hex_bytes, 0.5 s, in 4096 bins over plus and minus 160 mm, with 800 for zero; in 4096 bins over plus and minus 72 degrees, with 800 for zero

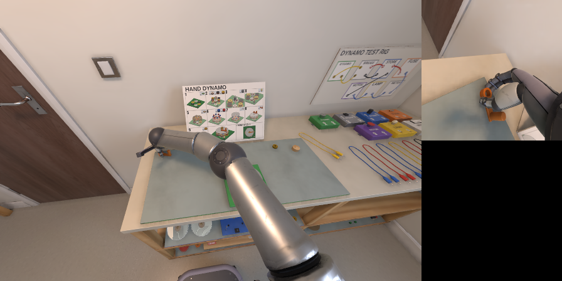R -246 521 457, 0 100 0, -48 1 88, 19, tips 12 23 105, 20 54 105, 5 55 105, -9 34 55. Base. Camera 544, 0 69 72, 100 0 0

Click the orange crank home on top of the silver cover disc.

6F26AE5CD7F57F87D7F5A80382F7EC7F67CF7ED8017DC7F18008017CC800800800
